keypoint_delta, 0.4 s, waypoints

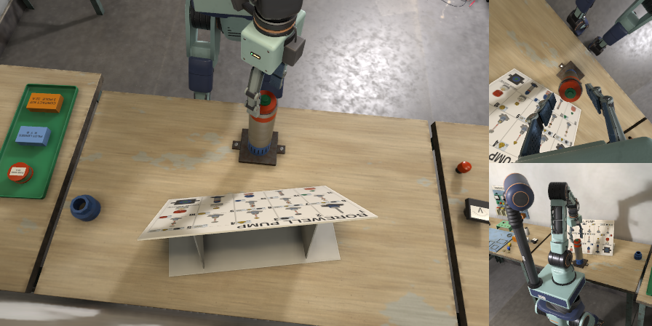R 48 535 386, 0 100 0, 57 0 82, 72. Base. Camera 784, 1 92 40, 100 -1 0

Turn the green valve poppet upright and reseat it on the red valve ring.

R500483499509501496492500507 B500499500
